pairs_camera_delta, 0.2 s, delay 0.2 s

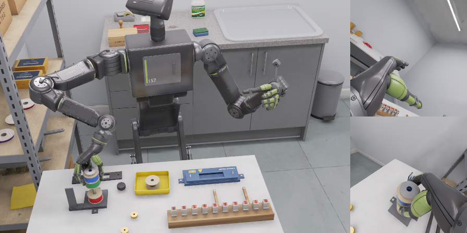R -317 240 1509, 18 97 15, -94 21 -26, 51, tips 15 12 124, 24 77 125, 6 78 125, -10 43 56, -22 41 51. L 295 -80 1477, -90 19 -39, -42 -25 87, 96, tips 15 12 123, 21 -106 124, 4 -106 125, -13 -107 122, -28 -104 102. Base. Camera 2023, -3 -82 -58

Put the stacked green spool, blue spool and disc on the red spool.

R: position x=+1 y=+30 z=+21 grip=-15 thumb thumb_x=+1 thumb_y=+19 thumb_z=-2 index index_x=-1 index_y=-9 index_z=-1 middle middle_x=+0 middle_y=-9 middle_z=-2 ring ring_x=+0 ring_y=+0 ring_z=+0 little little_x=+1 little_y=-1 little_z=+1 | L: position x=+0 y=+0 z=+0 | base forward=+0 left=+0 turn_left=+0.0
